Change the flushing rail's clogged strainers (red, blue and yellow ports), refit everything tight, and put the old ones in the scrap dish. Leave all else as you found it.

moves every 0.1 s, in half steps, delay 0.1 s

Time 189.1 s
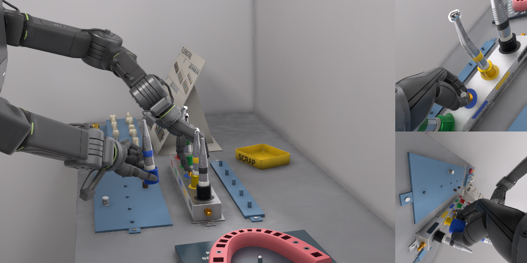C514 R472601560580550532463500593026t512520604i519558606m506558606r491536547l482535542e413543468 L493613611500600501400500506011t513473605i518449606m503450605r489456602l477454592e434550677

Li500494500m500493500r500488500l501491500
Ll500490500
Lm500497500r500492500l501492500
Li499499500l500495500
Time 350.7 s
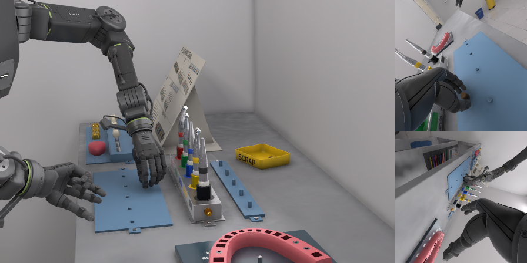C514 R452599511586550499501500600081t512490603i520589604m505590605r492534555l482532550e360534458 L464623617499600500458500591020t513477605i518446606m503444605r489445603l477442592e434538697

Lt500495500i500507500m500505500r500506500l500505500
Lt500495500m500505500r500506500l500505500
Lt500499500i499501500m500505500r500506500l500505500
Lt500497499i499503499m500501500r500507500l500506500
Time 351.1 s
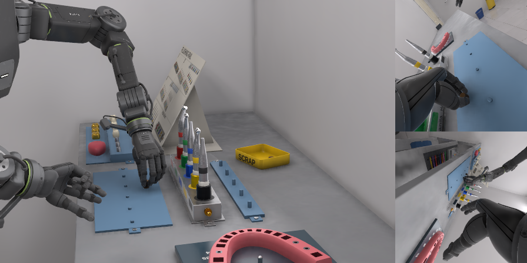C514 R452599511586550499501500600081t512490603i520589604m505590605r492534555l482532550e360534458 L464623617499600500458500591008t513472605i518453606m503450606r489452603l477448592e434538697

Lt501492498i499506498m500501499l500508500
Lt501489497i500507498
L498496502t501491497i500506498m500502499
L498474502
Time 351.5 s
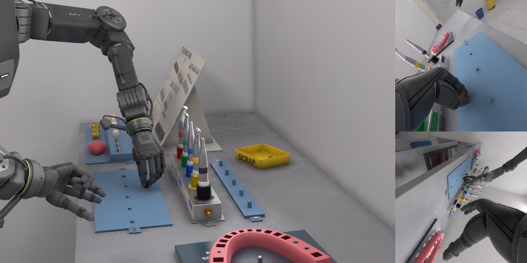C514 R452599511586550499501500600081t512490603i520589604m505590605r492534555l482532550e360534458 L464623617499600500458500591006t513471605i518454606m503450606r489459603l476456592e434538697

L501448504500498500500m500504498
L503420508500492500500
L507400515500484500500
L512382524500474500500t501492498
